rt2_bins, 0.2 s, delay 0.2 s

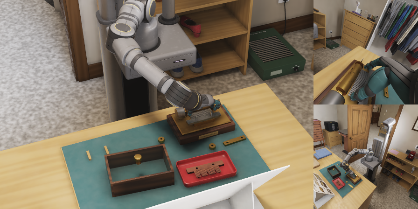R 499 67 85, -38 4 -92, 1 100 4, 73, tips 13 -3 104, 19 80 107, 6 85 105. Base. Camera 1693 -471 1221, -73 23 -65, 33 94 -3

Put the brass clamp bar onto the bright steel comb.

0 141 137 142 126 118 92 44 128 128 128 128 128 128 128 122 128 128 128 128
